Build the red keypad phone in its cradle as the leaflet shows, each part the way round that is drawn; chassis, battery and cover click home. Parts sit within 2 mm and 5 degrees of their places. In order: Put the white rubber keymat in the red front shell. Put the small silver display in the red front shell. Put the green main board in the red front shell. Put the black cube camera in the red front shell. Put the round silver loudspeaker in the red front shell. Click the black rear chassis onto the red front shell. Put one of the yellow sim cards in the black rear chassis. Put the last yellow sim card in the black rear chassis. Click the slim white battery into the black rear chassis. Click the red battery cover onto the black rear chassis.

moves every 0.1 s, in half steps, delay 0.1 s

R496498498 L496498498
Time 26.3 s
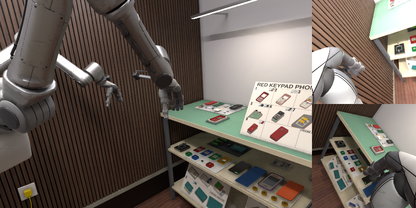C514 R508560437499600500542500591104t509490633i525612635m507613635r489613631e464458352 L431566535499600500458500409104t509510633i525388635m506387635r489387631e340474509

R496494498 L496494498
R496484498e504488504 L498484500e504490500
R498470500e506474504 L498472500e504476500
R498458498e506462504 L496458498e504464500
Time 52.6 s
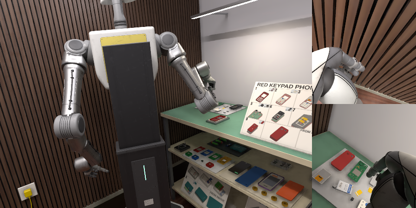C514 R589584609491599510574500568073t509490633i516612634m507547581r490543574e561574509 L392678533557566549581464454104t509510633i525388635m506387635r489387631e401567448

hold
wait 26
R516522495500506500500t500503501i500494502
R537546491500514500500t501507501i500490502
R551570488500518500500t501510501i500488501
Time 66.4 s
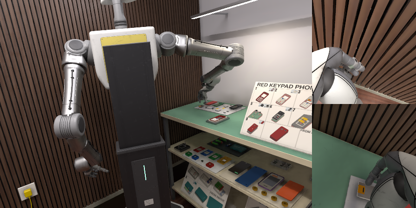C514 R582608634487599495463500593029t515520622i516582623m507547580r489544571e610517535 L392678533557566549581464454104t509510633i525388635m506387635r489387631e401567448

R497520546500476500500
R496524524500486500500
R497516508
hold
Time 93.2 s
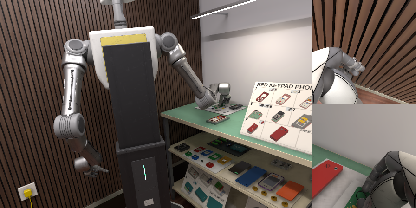C514 R623617638477590538574491567004t517536622i519565624m507547580r489543571e566575530 L392678533557566549581464454104t509510633i525388635m506387635r489387631e401567448

Rt500500501i500499500
Rt500503499i501496498m500500499r500500498
Rt500503499i501493498m500500496r500500497
R498500502t500504499r500500497
R498496500t500505499m500500496r500500497
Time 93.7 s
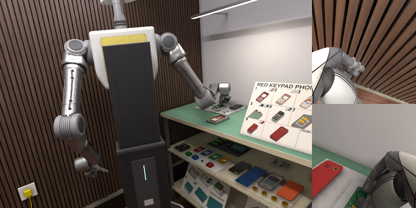C514 R623617638477590538574491567003t517536622i519565623m507547578r489543570e566575530 L392678533557566549581464454104t509510633i525388635m506387635r489387631e401567448

Rt500506498m500500497r500500497
R496494500m500500497r500500497
R496492498t500503499i500497499m500500497r500500497
R498494498m500501498r500501498
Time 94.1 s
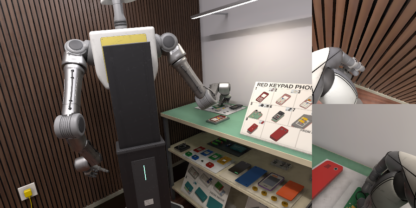C514 R623616638477590537574492567003t517536622i519564624m507547574r489543566e566575530 L392678533557566549581464454104t509510633i525388635m506387635r489387631e401567448

hold
Rm500501501r500501500
hold
R498496504496498498500
R497494514490496493500
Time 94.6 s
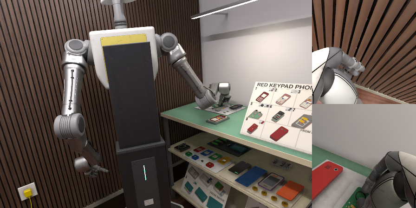C514 R623616638477590537574492567004t517536622i518564624m507548573r489544564e566574529 L392678533557566549581464454104t509510633i525388635m506387635r489387631e401567448

R494492522485494487500
R494492526479494482500
R494492526477494482500
R492494524481494485500
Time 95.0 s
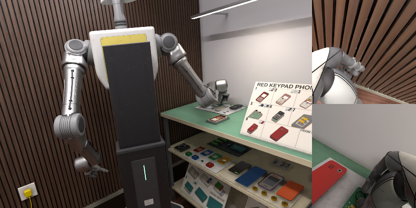C514 R622615642484595525571493571004t517536622i518564624m507548573r489545564e568574534 L392678533557566549581464454104t509510633i525388635m506387635r489387631e401567448

R495496516487496487500
R497498508
hold
R498498498500500500500
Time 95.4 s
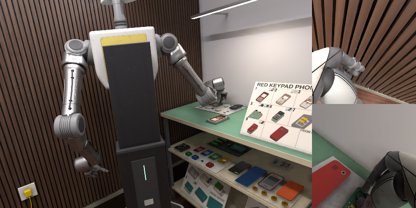C514 R622615645490598517568494573004t517536622i518564624m507548573r489545564e569573539 L392678533557566549581464454104t509510633i525388635m506387635r489387631e401567448

hold
R498492498
R496484494
R492480477
R485486455498500500500
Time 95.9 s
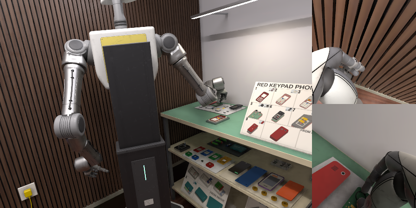C514 R622614644490598517568494573004t517536622i518564624m507548573r489545564e569573539 L392678533557566549581464454104t509510633i525388635m506387635r489387631e401567448

R480490438498500498500
R481490430
R481492430t500505498i501495498
R481496432498498500500t500505498m500500499r500501499
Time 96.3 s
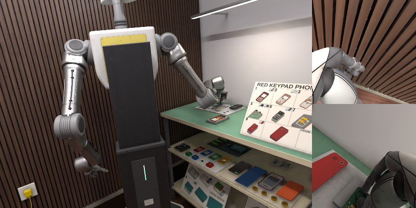C514 R619611633492598517569494573004t517536622i518564624m507548573r489545564e567574528 L392678533557566549581464454104t509510633i525388635m506387635r489387631e401567448

R479500432498498498500t500506498i501494498m500500498r500501498
R479498432t500506498m500500497
R479498432t500506498i501494497m500500497r500501498
R479498432498500500500t500506498m500501497r500501498
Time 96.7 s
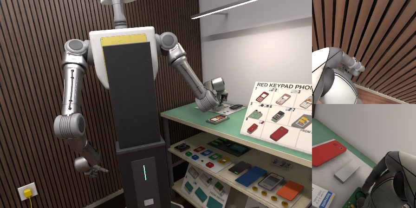C514 R615611619493598516568493573003t517536622i519564624m507548571r489546563e563574514 L392678533557566549581464454104t509510633i525388635m506387635r489387631e401567448

R479500432498500498500t500506498
R479500432
R479498432498500500500
R479498434498500500500t500505499
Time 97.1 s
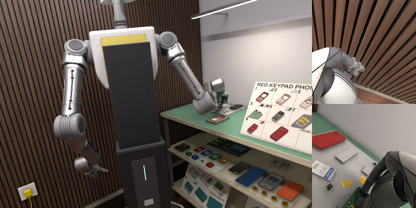C514 R611611605494599516568492573004t517536622i519564624m507549568r489546561e557573500 L392678533557566549581464454104t509510633i525388635m506387635r489387631e401567448

R479498434498500498500t500506498
R481498432t500505498i501495498
R481498432498498498500m500499501r500500501
R481500432t500504499i500496499m500499502r500499502e485462431
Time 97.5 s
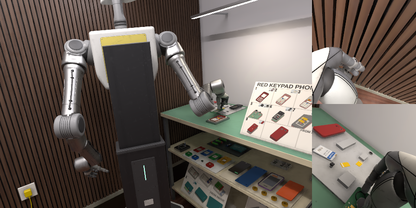C514 R607611591496599515568492573004t517536622i519564624m507549568r489546561e550569487 L392678533557566549581464454104t509510633i525388635m506387635r489387631e401567448

R481500434498500500500i500497499m500499503r500499503e491454429
R481500434498500500500t500503499m500500503e481458434
R479500434m500500503r500499502e466466443
R476502438t500503499e460470449
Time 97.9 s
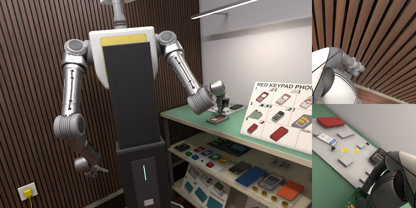C514 R603611576497599513567492573003t517536622i518564624m507548571r489545563e546562474 L392678533557566549581464454104t509510633i525388635m506387635r489387631e401567448

R481508451498500498500e465478461
R490512473
R497512492
R498508500
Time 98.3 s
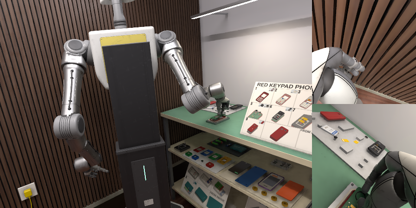C514 R599612566498599513567492574003t517536622i518564624m507548573r489545564e539557466 L392678533557566549581464454104t509510633i525388635m506387635r489387631e401567448

hold
hold
hold
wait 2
R500500504
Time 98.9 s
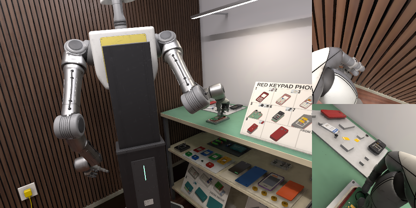C514 R599613566498599513567492574003t517536622i518564624m507548573r489545564e538557466 L392678533557566549581464454104t509510633i525388635m506387635r489387631e401567448

hold
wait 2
R500500502
R500504502
hold
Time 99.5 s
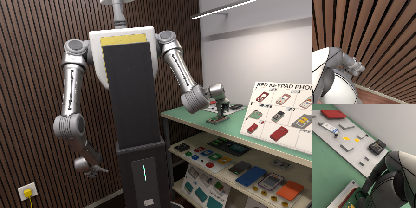C514 R599613566498599513567492574003t517536622i518564624m507548573r489545564e539558466 L392678533557566549581464454104t509510633i525388635m506387635r489387631e401567448

R498504500
R498502502
R496500502
R494500502
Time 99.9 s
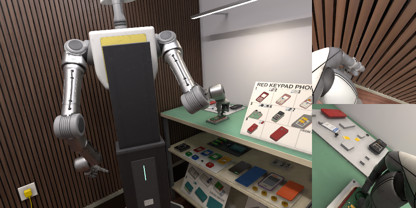C514 R599614566498599513567492574003t517536622i518564624m507548573r489545564e538558466 L392678533557566549581464454104t509510633i525388635m506387635r489387631e401567448

R494500502
hold
hold
hold
R500502502502500502500
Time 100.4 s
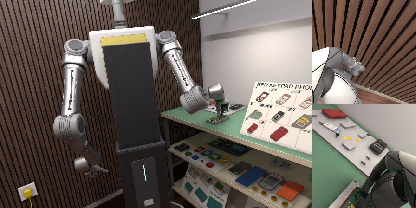C514 R599614566498599513567492574003t517536622i518564624m507548573r489545564e538558466 L392678533557566549581464454104t509510633i525388635m506387635r489387631e401567448

R500502502504500506500
R500504502506500506500
R500504502506500506500
hold
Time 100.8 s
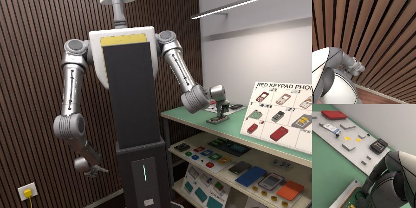C514 R599615566494599516568492573003t517536622i518564624m507548573r489545564e539557466 L392678533557566549581464454104t509510633i525388635m506387635r489387631e401567448

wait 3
Rt500502499i500498499
Rt500501500i500500501
R500498502t500499500i500501500
hold
Rt500498500i500502500
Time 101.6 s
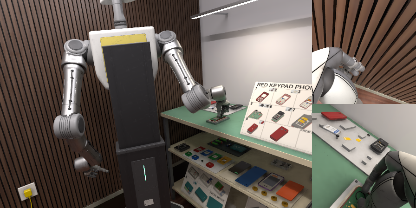C514 R599615566493598517568493573004t517536622i518565625m507548573r489545564e539557465 L392678533557566549581464454104t509510633i525388635m506387635r489387631e401567448

Rt499497500i499504500m500500502r500499503
Rr500499505
Ri500502499m500500502r500499505
Rm500500502r500500504
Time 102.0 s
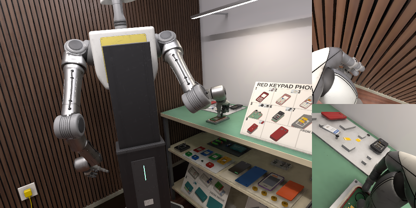C514 R599615566493598517568493573008t517534622i518568624m507548574r489544567e540557465 L392678533557566549581464454104t509510633i525388635m506387635r489387631e401567448

Rm500500502
Rm500499505
hold
Rm500500502
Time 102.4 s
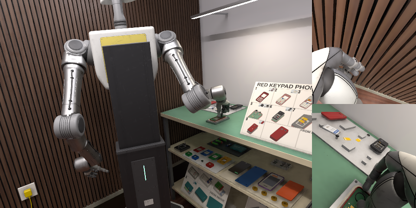C514 R599615566493598517568493573009t517533622i518569624m507547578r489544571e540557465 L392678533557566549581464454104t509510633i525388635m506387635r489387631e401567448

Rm500500501
R496496498
R492488493
R489482489
R487482485
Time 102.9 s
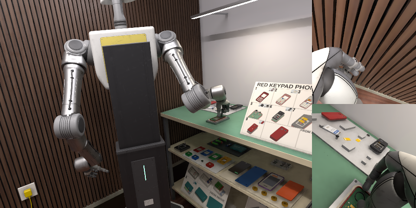C514 R598614566493598517568493573009t517533622i518569624m507547580r489544571e539556465 L392678533557566549581464454104t509510633i525388635m506387635r489387631e401567448

R491486487
hold
R498498502
hold
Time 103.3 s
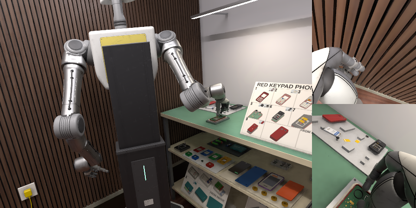C514 R597611563493598517568493573009t517533622i518569624m507547580r489544571e537554462 L392678533557566549581464454104t509510633i525388635m506387635r489387631e401567448

hold
R499486516500490500500t500501500
R502474530498482500500t500505498i500495498m500500499r500500499
R505474546498472502500t500502500i500499500m499500500r500500501
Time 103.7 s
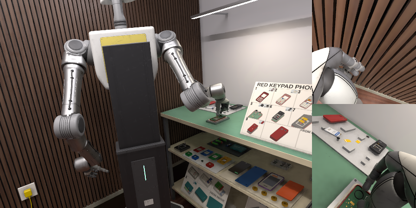C514 R596610564493598516566492575008t517533622i518569624m507547580r489544571e539553462 L392678533557566549581464454104t509510633i525388635m506387635r489387631e401567448

R506482557498466502500t500503499i500497499r500499500
R508488563498462502500t500508498i501493497m500501498r500500498
R507490565498462500500t500499501i500500501m500501501r500499500
R505490567498462500500r500500501
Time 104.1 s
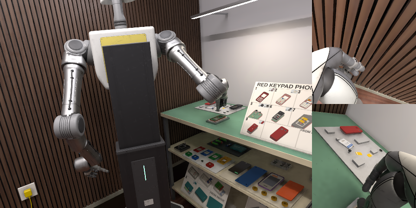C514 R597606575489599512547494588002t518537621i519565622m506547579r489543571e560546465 L392678533557566549581464454104t509510633i525388635m506387635r489387631e401567448

R503492566498462500500m500500502
R503494564498462500500t500498500
R506496563498462500500
R506496563498462500500
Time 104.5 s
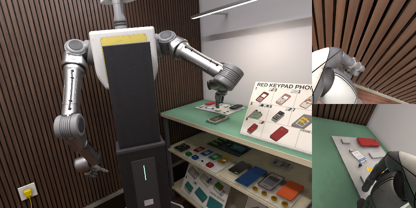C514 R598605588486599507521496598006t517535623i519567624m507547580r489543572e582536477 L392678533557566549581464454104t509510633i525388635m506387635r489387631e401567448

R506498563498462500500e582442586
R505500565498462500500
R503502564498462500500
R503504564498464498500
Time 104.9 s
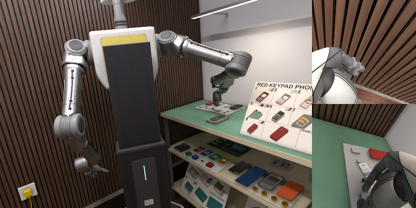C514 R600606600485599501494498600006t517535622i519567624m507547580r489543572e599524494 L392678533557566549581464454104t509510633i525388635m506387635r489387631e401567448

R506506563498464498500
R506510561498464498500
R504516556500466500500
R501522540500478500500
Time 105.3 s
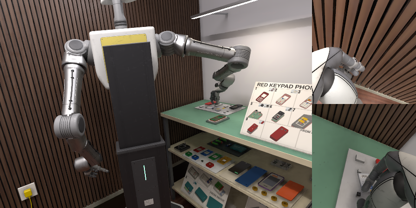C514 R601608613487599496468499595006t517535622i519567624m507547580r489543572e607519514 L392678533557566549581464454104t509510633i525388635m506387635r489387631e401567448

R499524520500488500500
R498516506500496498500
hold
hold
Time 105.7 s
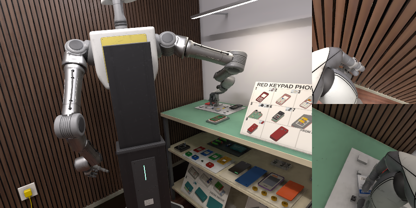C514 R602613619487599495457499590006t517535622i519567624m507547580r489543572e606525523 L392678533557566549581464454104t509510633i525388635m506387635r489387631e401567448

hold
hold
hold
R498498498
hold
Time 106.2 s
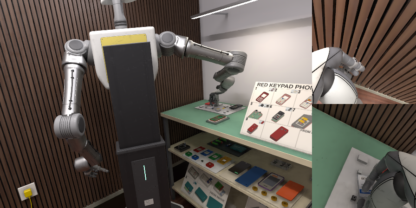C514 R602613619487599495457499590006t517535622i519567624m507547580r489543572e606525522 L392678533557566549581464454104t509510633i525388635m506387635r489387631e401567448

hold
hold
R492506493
R487514489498498500500
R487516491
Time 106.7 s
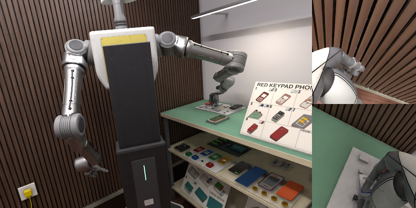C514 R601614617487599494457500590006t517535622i519567624m507547580r489543572e606525522 L392678533557566549581464454104t509510633i525388635m506387635r489387631e401567448

R492512497
R498508498
hold
R498498500
